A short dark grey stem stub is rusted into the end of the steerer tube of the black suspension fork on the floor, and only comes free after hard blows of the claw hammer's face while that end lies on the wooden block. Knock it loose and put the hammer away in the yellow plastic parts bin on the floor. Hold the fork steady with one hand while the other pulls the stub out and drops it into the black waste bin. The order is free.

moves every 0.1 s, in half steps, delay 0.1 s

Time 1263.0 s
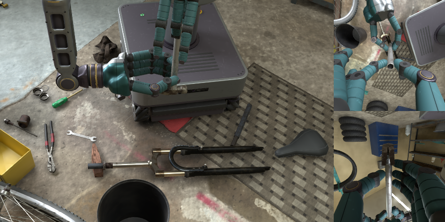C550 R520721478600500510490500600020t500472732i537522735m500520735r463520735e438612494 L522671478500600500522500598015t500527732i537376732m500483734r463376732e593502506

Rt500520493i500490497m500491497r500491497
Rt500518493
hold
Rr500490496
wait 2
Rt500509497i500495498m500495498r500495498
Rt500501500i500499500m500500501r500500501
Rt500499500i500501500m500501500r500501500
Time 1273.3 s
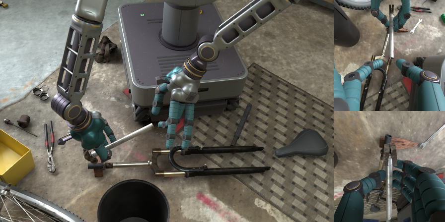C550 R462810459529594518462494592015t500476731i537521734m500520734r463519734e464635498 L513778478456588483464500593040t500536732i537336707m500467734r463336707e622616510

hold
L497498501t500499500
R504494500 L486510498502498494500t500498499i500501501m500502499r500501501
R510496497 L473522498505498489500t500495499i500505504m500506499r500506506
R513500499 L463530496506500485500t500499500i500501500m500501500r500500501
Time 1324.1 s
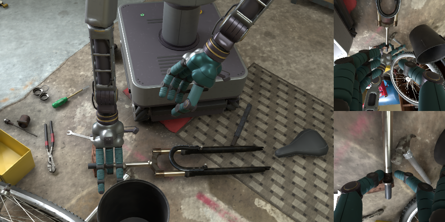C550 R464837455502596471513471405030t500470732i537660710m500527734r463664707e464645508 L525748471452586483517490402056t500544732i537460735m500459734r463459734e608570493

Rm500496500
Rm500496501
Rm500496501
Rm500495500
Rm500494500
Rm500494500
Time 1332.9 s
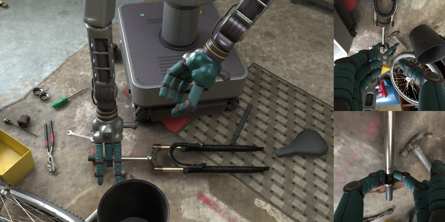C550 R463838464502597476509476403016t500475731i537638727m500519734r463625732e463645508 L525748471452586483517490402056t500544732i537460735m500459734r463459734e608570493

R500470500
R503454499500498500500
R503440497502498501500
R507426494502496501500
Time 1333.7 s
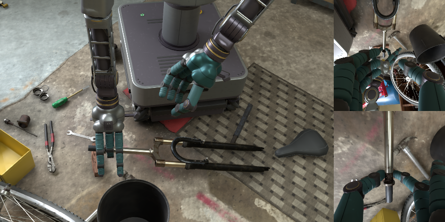C550 R465818464502597476511476403016t500475732i537638727m500519734r463624732e464624491 L525748471452586483517490402056t500544732i537460735m500459734r463459734e608570493

R513420495504496500500
R516420493504496500500
R517420496506496500500
R519420495
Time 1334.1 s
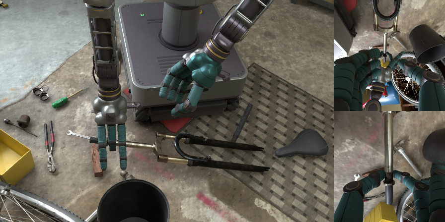C550 R467804463502598478513478403016t500475732i537638727m500519734r463624732e466609482 L525748471452586483517490402056t500544732i537460735m500459734r463459734e608570493

R521418496504496500500
R521420496
R521420496504496500500
R523422496
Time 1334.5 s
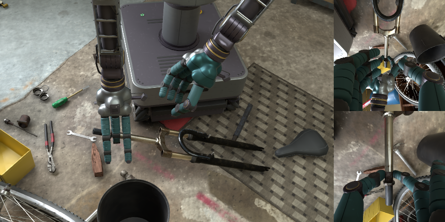C550 R472790462502598480515480403016t500475732i537638727m500519734r463624732e471595476 L525748471452586483517490402056t500544732i537460735m500459734r463459734e608570493

R525422497504498500500
R527422498504498500500
R529422497504496500500
R529424497504496500500
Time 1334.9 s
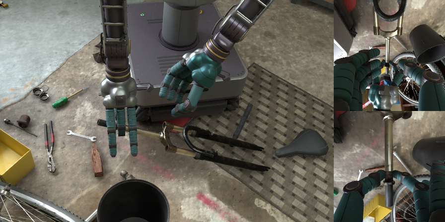C550 R477776461501598482517482403016t500475732i537638727m500519734r463624732e476581472 L525748471452586483517490402056t500544732i537460735m500459734r463459734e608570493

R529426499
R529430499504498500500
R526438500
R520450498503498499500
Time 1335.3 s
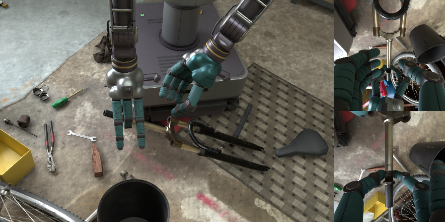C550 R483763461502599484519484403016t500475732i537638727m500519734r463624732e482567471 L525748471452586483517490402056t500544732i537460735m500459734r463459734e608570493

R515462500
R508474501
hold
hold
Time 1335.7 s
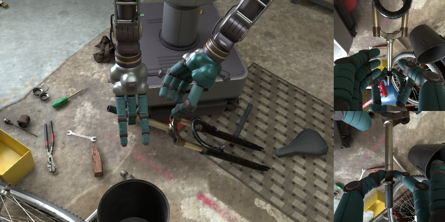C550 R485758461502599485519485403016t500475732i537638727m500519734r463624732e485561470 L525748471452586483517490402056t500544732i537460735m500459734r463459734e608570493

hold
L488516497t500499500i500501500
L475536492t500496499i500502500m500502500r500502500
L458560487t500498500
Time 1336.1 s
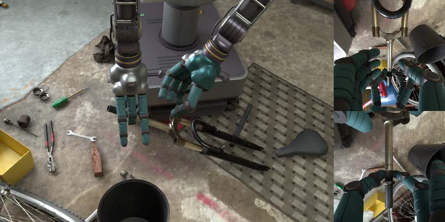C550 R485758461502599485519485403016t500475732i537638727m500519734r463624732e485561470 L524751471452586483517490402056t500543732i537460735m500459734r463459734e607570492

L454568481t500497500
L451574482497500501500t500494498i500504499m500503499r500503499
L455570484t500499500i500501500m500501500r500501500
L461562489
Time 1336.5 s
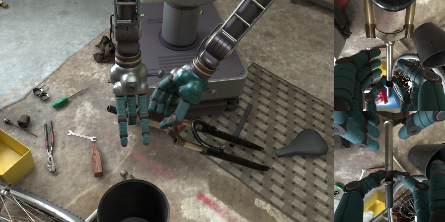C550 R485758461502599485519485403016t500475732i537638727m500519734r463624732e485561470 L515766467452586484516490402049t500539731i537463734m500462734r463462734e602586494

L468550489
L477538493
L483528495
L490512498
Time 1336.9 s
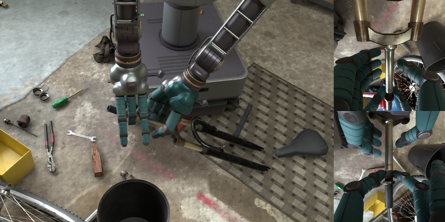C550 R485758461502599485519485403016t500475732i537638727m500519734r463624732e485561470 L508776465452586484516490402050t500540731i537463734m500462734r463462734e597600497

hold
hold
Lt500498500i500503500m500502500r500502500
Lt500496500i500505500m500504500r500505500
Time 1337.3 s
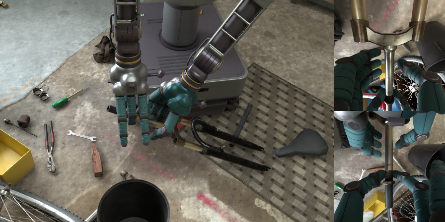C550 R485758461502599485519485403016t500475732i537638727m500519734r463624732e485561470 L507777464452586483517489402050t500540732i537463734m500462734r463462734e595602498

Lm500504500
Lt500496500i500505500m500504500r500505500
Lt500496500i500505500m500504500r500505500
Lt500496500i500505500m500504500
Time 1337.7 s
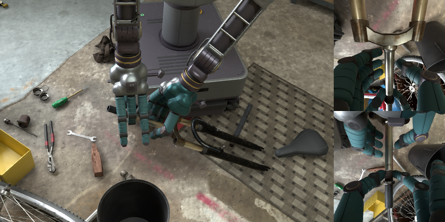C550 R485758461502599485519485403016t500475732i537638727m500519734r463624732e484561470 L507777464452586482517489402041t500536731i537468734m500466734r463467734e595602498

Lt500496500i500505500m500504500r500504500
Lt500496500i500505500m500504500r500504500
Lt500496500i500505500m500504500r500504500
Lt500496500i500505500m500504500r500504500
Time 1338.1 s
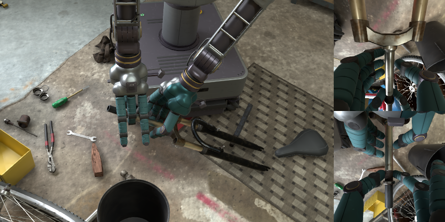C550 R485758461502599485519485403016t500475732i537638727m500519734r463624732e485561470 L507777464452586482517489402032t500531731i537474734m500471734r463472734e595602498

Lt500496500i500505500m500504500r500504500
Lt500496500i500505500m500504500r500504500
Li500505500m500504500r500504500
Lt500496500i500505500m500504500r500504500
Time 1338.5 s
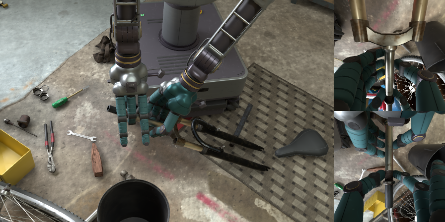C550 R485758461502599485519485403016t500475732i537638727m500519734r463624732e485561470 L507777464452586482517489402023t500527731i537480734m500476734r463477734e595602498

Li500505500m500504500r500504500
Lt500496500i500505500m500504500r500504500
Li500505500m500504500r500504500
Lt500497500i500505500m500504500r500504500
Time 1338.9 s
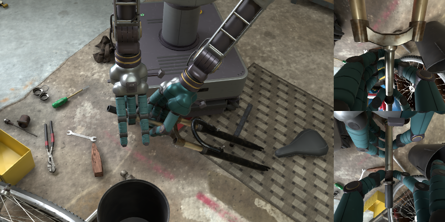C550 R485758461502599485519485403016t500475732i537638727m500519734r463624732e485561470 L507777464452586482517489402014t500523731i537486735m500480734r463481734e595602498

Lt500496500i500505500m500504500r500504500
Lt500497501m500504500r500505500
Lt500496501m500504500r500505500
Lt500496500m500504500r500505500
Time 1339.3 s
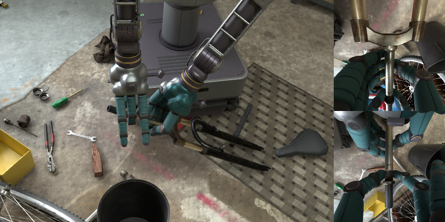C550 R485758461502599485519485403016t500475732i537638727m500519734r463624732e485561470 L507777464452586482517489402006t500519732i537491735m500485734r463486734e595602498

Lt500495500m500504500r500504500
Lt500495500m500504500
Lt500499500m500499500r500499500
Lt500496498i500502499m500501499r500501499
Lt500499499m500500499
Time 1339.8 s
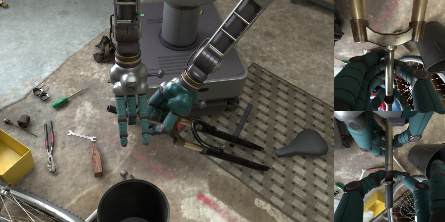C550 R485758461502599485519485403016t500475732i537638727m500519734r463624732e485561470 L508777464452586482517489402000t500515732i537491735m500488734r463490734e595602498

Lt500493496i500504498m500504498r500504498
Lt500486493i500507497m500507497r500507497
Lt500483492i500508497m500509497r500508497
Lm500508497
L503492503500500500500
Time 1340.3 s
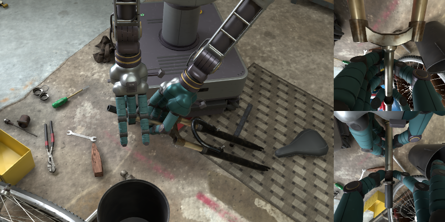C550 R485758461502599485519485403016t500475732i537638727m500519734r463624732e485561470 L507778464452586483517489402000t500512730i537496732m500489734r463496732e595602498

L505490504i500505498m500509497
L505488504t500485493
L507486505
L507484505i500506498r500504499
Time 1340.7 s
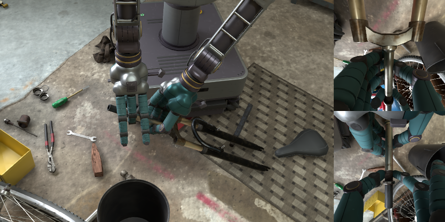C550 R486758461502599485519485403016t500475732i537638727m500518734r463624732e485561470 L508777464452586483517490402000t500512730i537496733m500489734r463496732e595602498

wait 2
L505488504t500484493m500509497
hold
R496494498500500500500
Lt500483492i500507497m500510496r500505498
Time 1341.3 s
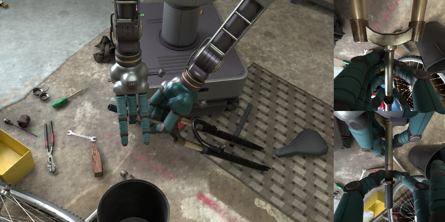C550 R486758461502599485519485403015t500475732i537638727m500518734r463624732e485560470 L508777464452586483517490402000t500513731i537496733m500489734r463496733e596601497

hold
R501486503
hold
hold
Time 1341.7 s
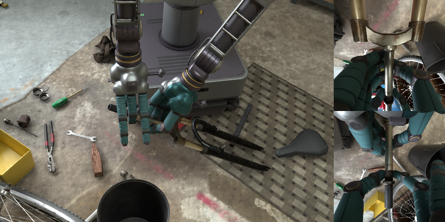C550 R486757461502599485519485403015t500475732i537638727m500518734r463624732e484560470 L508777464452586483517490402000t500512731i537496733m500489734r463497733e596601497

hold
hold
R501486503
hold
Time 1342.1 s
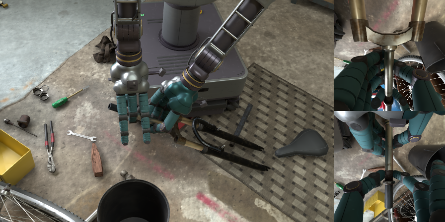C550 R486757462502599485519485403015t500475732i537638727m500518734r463624732e485559470 L508776465452586483517490402000t500512731i537496733m500489734r463497732e596601497

Lt500484492i500507497m500509496
Lt500485492
hold
R501486503 Lt500486492m500508497
hold
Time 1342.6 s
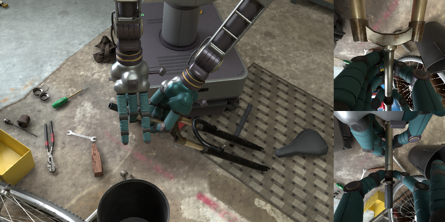C550 R486756462502599485519485403015t500475732i537638727m500518734r463624732e485559470 L508776465452586483517490402000t500512730i537497733m500489734r463498732e596601497

Lt500487493
Lt500488493m500507497
hold
R498500499t500514494i500503498m500480491 Lt500487493m500508497
Rt500505498i500501499m500493497
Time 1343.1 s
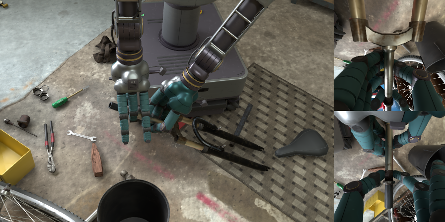C550 R487756462502599485519485403016t500475732i537638727m500518734r463624732e485559470 L508776465452586483517490402000t500512729i537498733m500488734r463499732e596600497

Rt500499500i500501500m500501500 Lt500486493m500509497
Rt500499500
R501492503t500499500i500503498m500502500 Lt500485494
R501494503t500499500m500502500
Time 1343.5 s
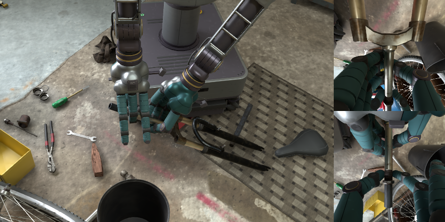C550 R486757462502599485519485403020t500472732i537635729m500520735r463624732e485559470 L508777465452586483517490402000t500512729i537498733m500489734r463499732e596601497

Rt500496500i500509494m500508500r500509496 Lm500510497
Rt500489499m500513500r500521489 Lt500485493
Rt500482499i500518488m500517500r500522488 Lt500484493
Rt500486499m500513500r500521486 Lm500511496
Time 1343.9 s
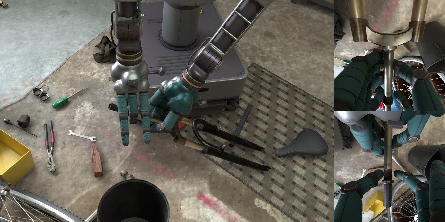C550 R486756462502599485519485403036t500465732i537639726m500529735r463638725e485559470 L508777465452586483517490402000t500511730i537497733m500488734r463498732e596601497

Rt500494500i500521483r500518487
Rt500501500i500515488r500515489
Ri500512490 Lr500505498
Ri500511490r500506495
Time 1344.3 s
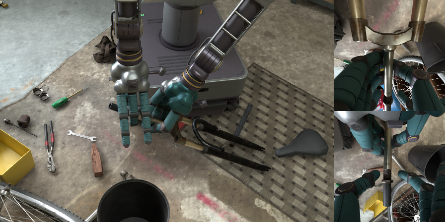C550 R486756462502599485519485403055t500456732i537656714m500539735r463660710e485559470 L508777465452586483517490402000t500511730i537497733m500488734r463497733e596601497

Ri500506494
Ri500506495
Ri500504496 Li500508497m500512496
Ri500504496
Ri500506495
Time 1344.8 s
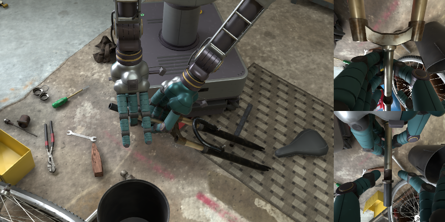C550 R486756462502599485519485403054t500457732i537660711m500540735r463664707e485559470 L508777465452586483517490402000t500511731i537496734m500488735r463497733e596601497

Ri500504496 Li500508496r500506497
R501498503i500506494
hold
Ri500506494
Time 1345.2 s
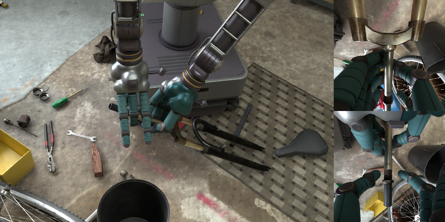C550 R487757462502599485519485403054t500457732i537659711m500540735r463664707e485559470 L508777465452586482517490402000t500511731i537497734m500488735r463497733e596601497

R500496500i500506494
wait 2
R486492498499500502500i500505495m500498500
R472486495498500506500t500503499i500504497m500494498r500497503
R466474495499500508500t500501500i500506495m500498500r500501500
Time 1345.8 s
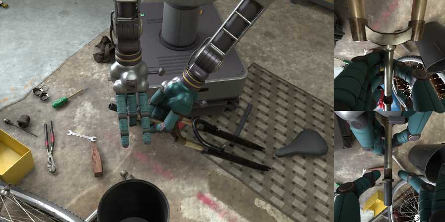C550 R484756461501599485519485403053t500457732i537658712m500539735r463664707e485559470 L508777465452586482517490402000t500511731i537497734m500488735r463497733e596601497

R471466497499502508500t500504500i500504496m500495499r500497503
R470462499499502508500t500501501i500503497m500502501r500501499
R471464501500500506500i500502498r500502498
R476468501500500506500i500506494
